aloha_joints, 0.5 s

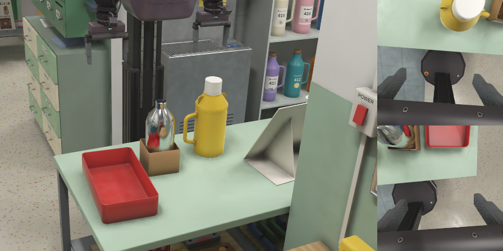R joints -24 119 24 124 -72 20 139, 387 -328 357, 0 0 -100, 0 -100 0, 110. L joints 150 11 -137 126 -33 32 -163, 367 68 366, 0 0 -100, 0 -100 0, 110. Torso joints 859. Base. Camera 1995 -845 924, -80 42 -43, 44 90 5
[2.624, 0.190, -2.400, 2.206, -0.569, 0.563, -2.850, 1.00, -0.424, 2.075, 0.421, 2.156, -1.263, 0.343, 2.420, 1.00, 0.859, 0.000, 0.000, 0.000]

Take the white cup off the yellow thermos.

[2.619, 0.184, -2.398, 2.198, -0.569, 0.566, -2.850, 1.00, -0.426, 2.074, 0.418, 2.150, -1.262, 0.343, 2.414, 1.00, 0.859, 0.000, 0.000, 0.000]
